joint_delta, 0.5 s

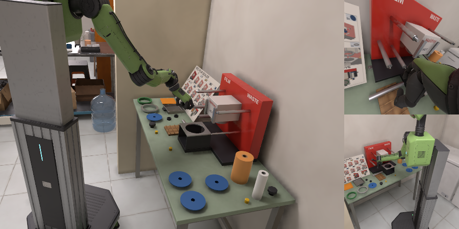R joints -1 37 77 -76 111, 388 -539 148, 21 -3 -98, -28 -96 -3, 18, tips 17 24 106, 17 70 107, 6 43 74, -10 40 66. Torso joints 888. Base. Camera -954 -747 775, 88 18 -44, 24 -97 8

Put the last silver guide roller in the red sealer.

R494502506510471500t500500500i499500500m500500500r500500500 T496 B500500500
